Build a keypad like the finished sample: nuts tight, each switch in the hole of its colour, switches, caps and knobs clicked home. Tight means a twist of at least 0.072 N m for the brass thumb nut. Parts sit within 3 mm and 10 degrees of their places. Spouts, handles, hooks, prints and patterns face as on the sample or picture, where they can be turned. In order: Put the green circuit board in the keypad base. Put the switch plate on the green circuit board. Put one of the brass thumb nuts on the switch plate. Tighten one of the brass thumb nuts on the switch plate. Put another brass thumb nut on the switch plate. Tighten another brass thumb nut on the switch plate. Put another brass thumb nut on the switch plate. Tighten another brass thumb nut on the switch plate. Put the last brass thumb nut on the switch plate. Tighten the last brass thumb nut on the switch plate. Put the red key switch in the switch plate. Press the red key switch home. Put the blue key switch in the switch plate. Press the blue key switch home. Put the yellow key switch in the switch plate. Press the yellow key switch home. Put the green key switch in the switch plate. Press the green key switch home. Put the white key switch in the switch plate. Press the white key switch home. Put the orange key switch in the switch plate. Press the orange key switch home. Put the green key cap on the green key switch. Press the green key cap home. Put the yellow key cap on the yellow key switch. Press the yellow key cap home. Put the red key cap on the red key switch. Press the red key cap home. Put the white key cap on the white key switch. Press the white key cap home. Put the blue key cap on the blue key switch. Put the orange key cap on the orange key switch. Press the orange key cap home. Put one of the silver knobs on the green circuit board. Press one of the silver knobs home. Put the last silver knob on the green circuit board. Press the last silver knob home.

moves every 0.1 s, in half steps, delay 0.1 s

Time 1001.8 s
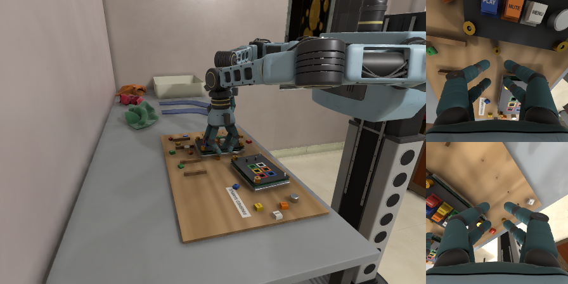C523 R512575496500600499541501591022t518481631i519519631m481519631r481481631e557515558 L507586436504600494591499542021t519519631i519481631m481481631r481519631e555514383

R499506516 L498526504
R500504504
hold
hold
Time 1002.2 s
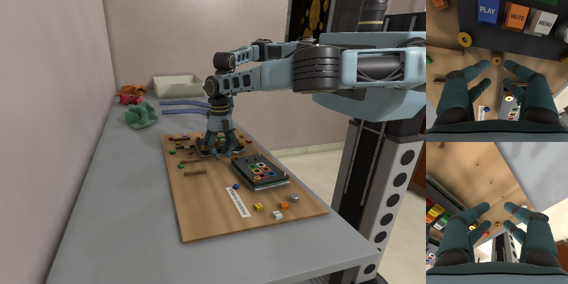C523 R511576498500600500538500592022t518481631i519519631m481519631r481481631e558515559 L507589437503600495591500542021t519519631i519481631m481481631r481519631e555516384

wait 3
R504498496 L504500496
hold
R504498496 L504498496
hold
